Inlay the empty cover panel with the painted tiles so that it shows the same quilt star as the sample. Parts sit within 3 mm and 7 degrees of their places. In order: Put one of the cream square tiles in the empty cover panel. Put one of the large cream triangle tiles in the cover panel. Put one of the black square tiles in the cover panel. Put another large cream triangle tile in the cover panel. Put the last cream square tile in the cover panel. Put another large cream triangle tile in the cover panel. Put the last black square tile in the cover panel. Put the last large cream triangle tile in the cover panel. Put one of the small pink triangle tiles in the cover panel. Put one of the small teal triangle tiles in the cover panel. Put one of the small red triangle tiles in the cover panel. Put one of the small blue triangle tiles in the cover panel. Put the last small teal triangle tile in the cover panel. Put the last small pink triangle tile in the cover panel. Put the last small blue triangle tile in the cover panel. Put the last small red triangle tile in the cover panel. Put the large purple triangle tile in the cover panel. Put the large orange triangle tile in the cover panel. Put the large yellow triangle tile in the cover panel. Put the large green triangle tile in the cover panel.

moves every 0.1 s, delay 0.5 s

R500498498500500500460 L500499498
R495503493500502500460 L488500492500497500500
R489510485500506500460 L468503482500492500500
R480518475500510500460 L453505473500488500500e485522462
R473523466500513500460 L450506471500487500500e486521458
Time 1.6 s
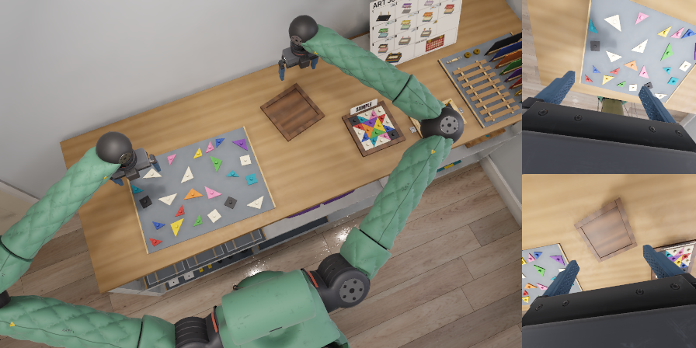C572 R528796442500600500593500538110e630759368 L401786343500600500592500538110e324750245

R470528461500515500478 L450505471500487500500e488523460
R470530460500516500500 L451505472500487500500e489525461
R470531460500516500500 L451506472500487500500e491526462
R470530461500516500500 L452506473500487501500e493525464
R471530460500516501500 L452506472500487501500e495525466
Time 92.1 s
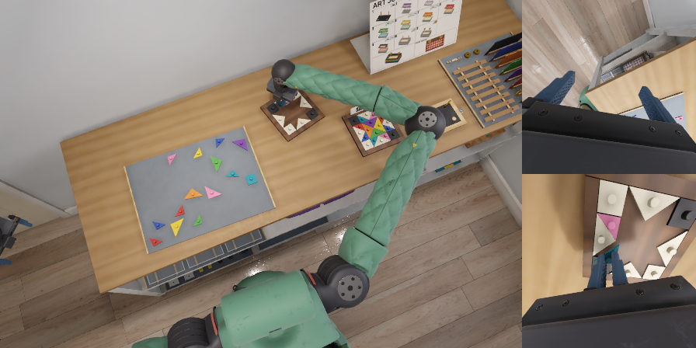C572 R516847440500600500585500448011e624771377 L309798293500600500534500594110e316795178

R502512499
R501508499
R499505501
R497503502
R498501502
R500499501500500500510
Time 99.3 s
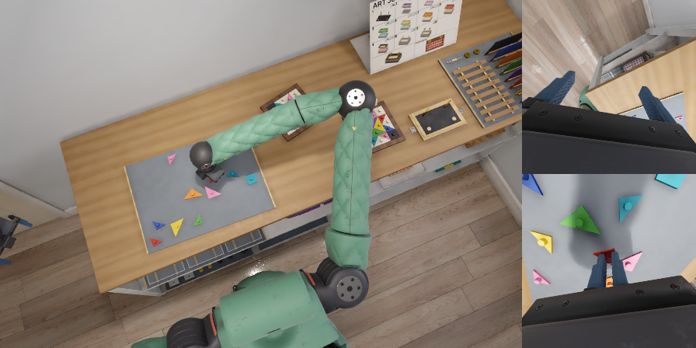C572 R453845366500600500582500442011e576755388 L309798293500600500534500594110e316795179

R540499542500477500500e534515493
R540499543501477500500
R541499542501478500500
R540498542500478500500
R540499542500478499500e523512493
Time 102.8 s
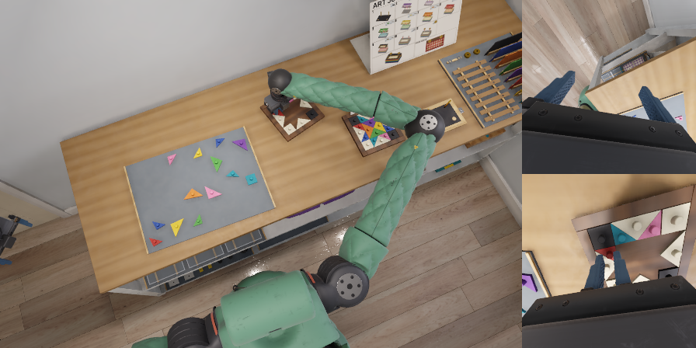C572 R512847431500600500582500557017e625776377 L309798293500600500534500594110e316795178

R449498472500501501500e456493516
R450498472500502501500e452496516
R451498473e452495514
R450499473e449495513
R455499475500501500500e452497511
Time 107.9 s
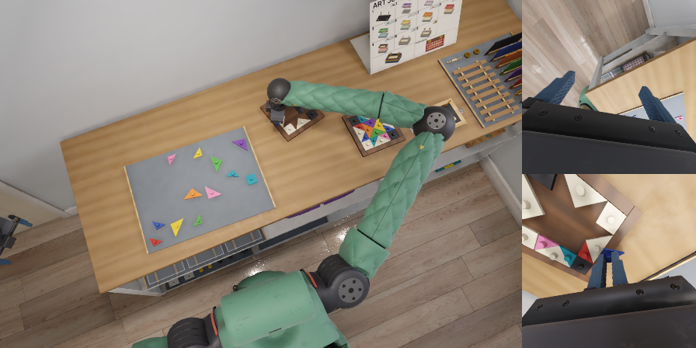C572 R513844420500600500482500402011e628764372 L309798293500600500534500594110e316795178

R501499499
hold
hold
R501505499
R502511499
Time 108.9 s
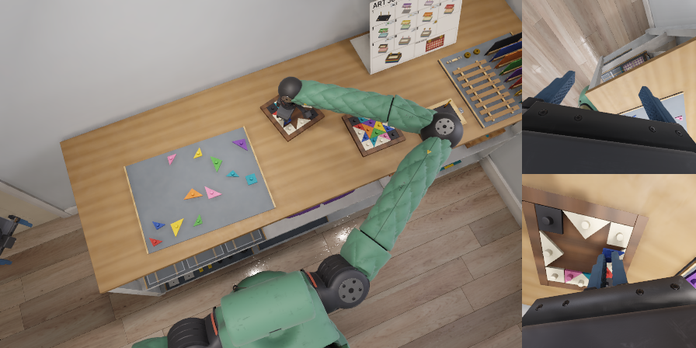C572 R522848423500600500452500413011e634768369 L309798293500600500534500594110e316795178

R500501497500500500510
R501501498500500500506
hold
R501500499
R501497499
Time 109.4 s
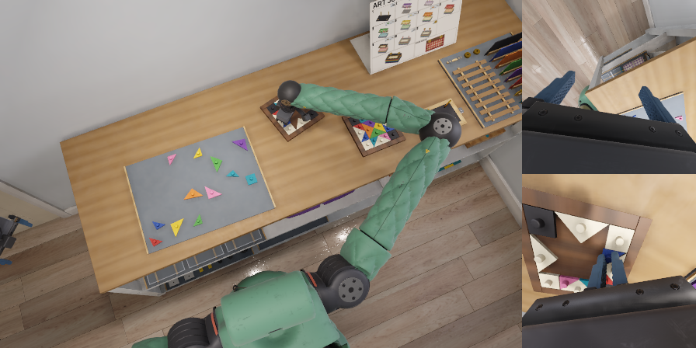C572 R521852422500600500452500413011e633769370 L309798293500600500534500594110e316795178

R501489499
R499480498500500500507
R492479491
R483482482e487488505
R474490471e482487508
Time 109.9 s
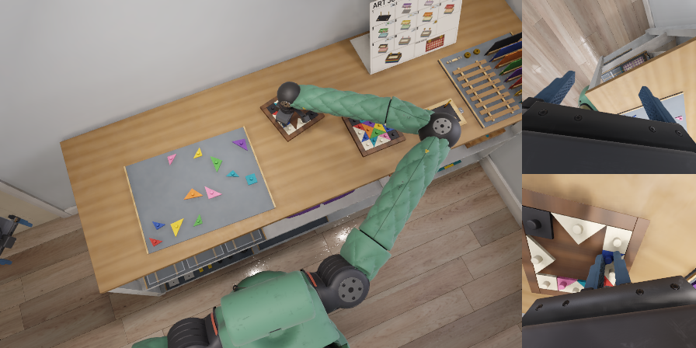C572 R521853422500600500451500413017e633770370 L309798293500600500534500594110e316795178

R467495464e475488512
R463498459e472489514
R462499459500499501500e469488514
R463499459e466488514
R464498460e464489514
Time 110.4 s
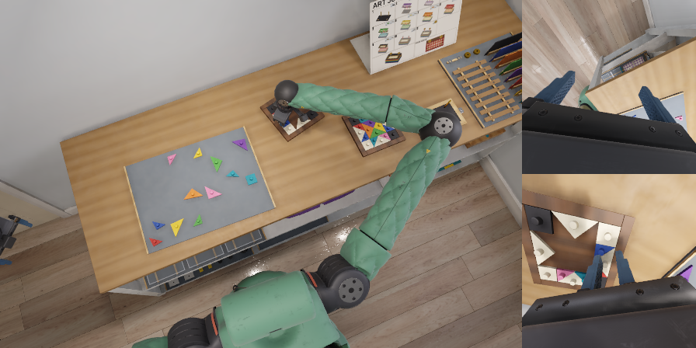C572 R516845417500600500451501413024e630765371 L309798293500600500534500594110e316795178

R463498460e460490515
R463499460499499500500e458488514
R464499461
R463499459
R467499463
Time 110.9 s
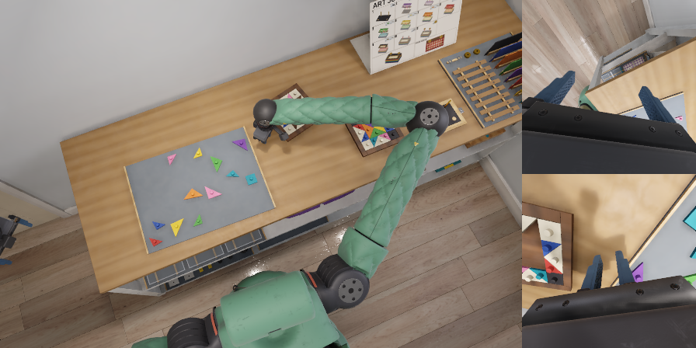C572 R496844396500600501452501412024e616758377 L309798293500600500534500594110e316795179

R472500468e461492509
R480503477e469496507
R487505484e476499506
R494504493
hold
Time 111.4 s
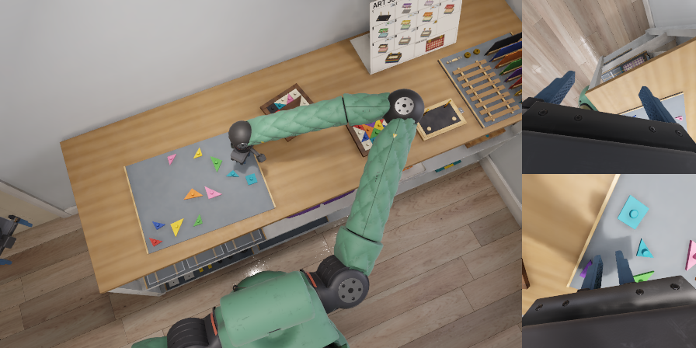C572 R476844376501600500453500412024e595752382 L309798293500600500534500594110e316795179

hold
hold
hold
R501509499
R501517499
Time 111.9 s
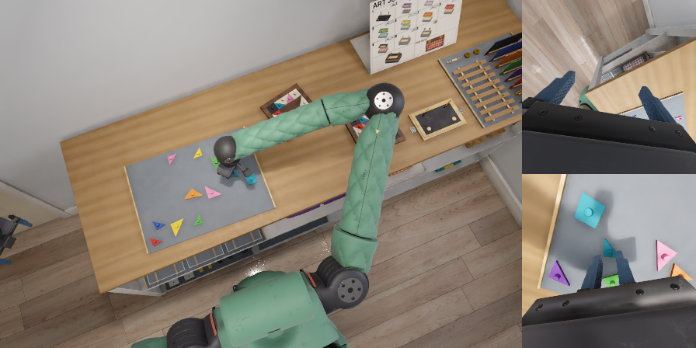C572 R468846367501600500453500412024e586750384 L309798294500600500534500594110e316794179

R501517499
R501509500
hold
R501500499500500501476
R501499499
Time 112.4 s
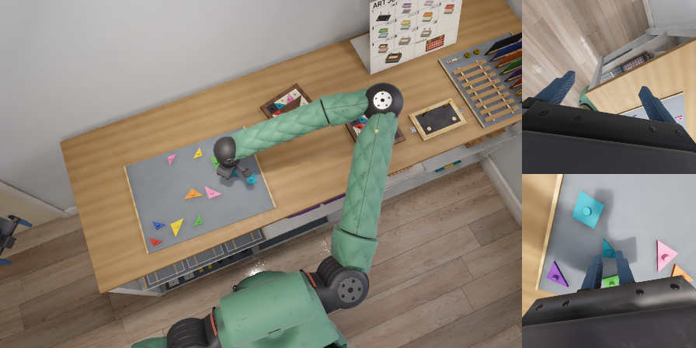C572 R468850367500600500453500412024e585752385 L309798293500600500534500594110e316794178

hold
hold
hold
hold
hold
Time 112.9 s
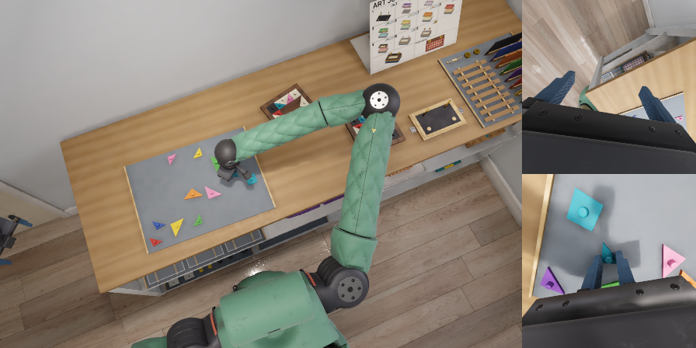C572 R468853367500600500453500412024e585753386 L309798293500600500534500594110e316794179

hold
R501497499
R501489499
R503481501500499500500
R510479508500494500500e510494495
R519483515500488500500
R529489525500481500500
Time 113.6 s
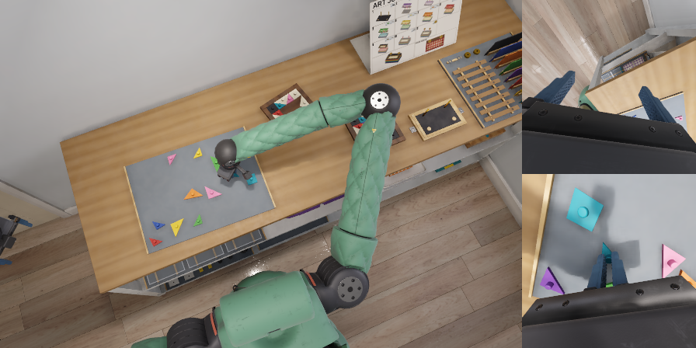C572 R468853367500600500453500412011e585753386 L309798293500600500534500594110e316794179

R536495532500476500500
R540498535500474500500e540518493
R540499533501474500500e537516491
R540499534501473500500e536517490
R539499533500474499500e533518491
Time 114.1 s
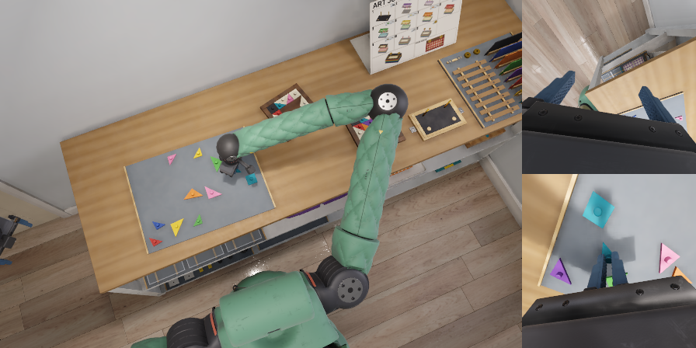C572 R473845371500600500464500407011e596753383 L309798293500600500534500594110e316794179

R540499535500473499500e532518490
R540499535500473500500e530516489
R540500534500474500500
R540499534501474500500
R539499533501474500500
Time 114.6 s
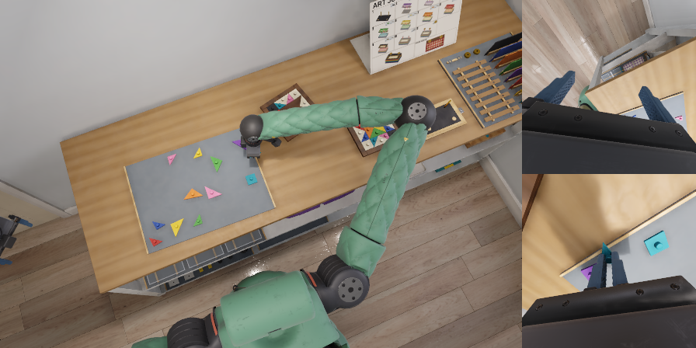C572 R491844387499600500505500400011e614760378 L309798293500600500534500594110e316795178

R539498534500474500500e520513490
R536499531500476500500e515508491
R531500526501480500500
R523504519501485499500
R516508513500490499500
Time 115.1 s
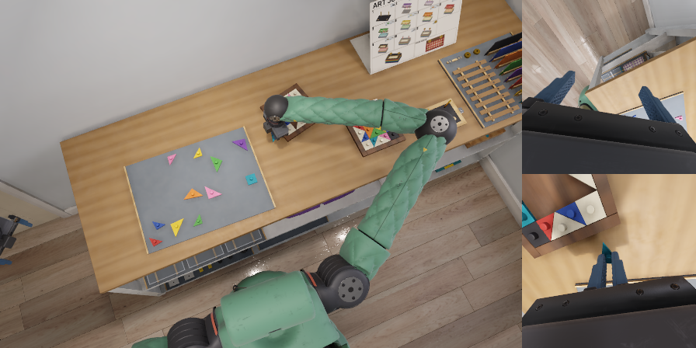C572 R511845405500600500550500414011e631769371 L309798293500600500534500594110e316795178

R508506506500495500500
R503502502
hold
hold
R501505499
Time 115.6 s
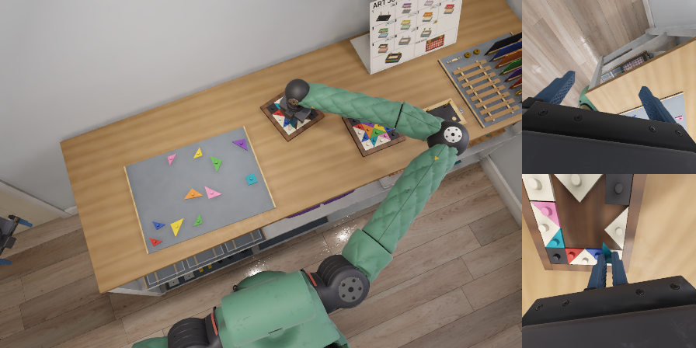C572 R528846420500600500580500440011e641775365 L309798293500600500534500594110e316795178

R501511500500499500500
R501513500
R501509499
R502504496
R503501494
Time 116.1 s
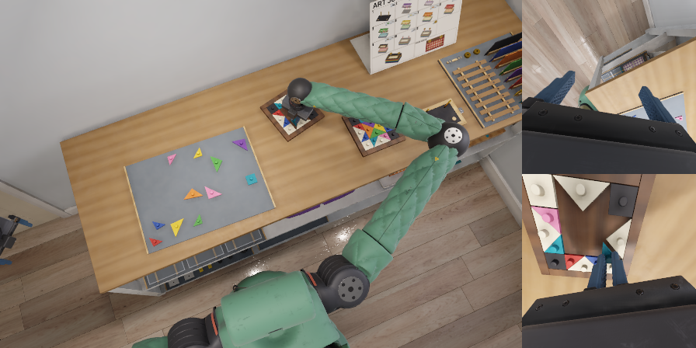C572 R530847422500600500582500443011e642776365 L309798293500600500534500594110e316795179

R502500495
R502500498500500500510
R501500499500500500506
hold
hold
